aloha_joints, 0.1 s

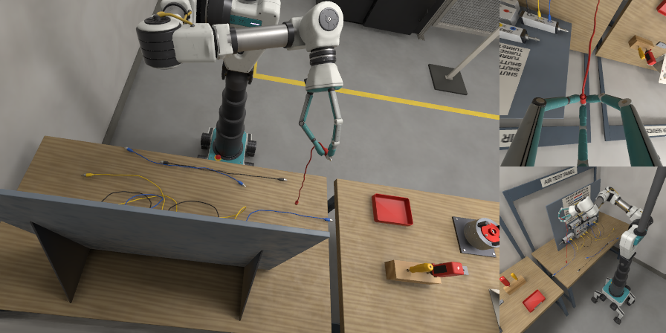R joints 111 1 -80 109 59 -93 29, 546 257 1392, 76 26 -59, 0 92 40, 13, tips 0 -11 200, 9 7 198, -14 8 200. Torso joints 452. Base. Camera 911 23 1964, -45 7 -89, -10 99 13
[1.942, 0.010, -1.397, 1.898, 1.031, -1.619, 0.507, 0.08, 0.000, -0.011, 0.200, 0.009, 0.007, 0.198, -0.014, 0.008, 0.200, 0.452, 0.000, 0.000, 0.000]

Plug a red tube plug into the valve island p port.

[1.941, 0.012, -1.397, 1.901, 1.026, -1.617, 0.509, 0.00, 0.000, -0.004, 0.198, 0.002, -0.004, 0.194, -0.014, 0.008, 0.200, 0.452, 0.000, 0.000, 0.000]
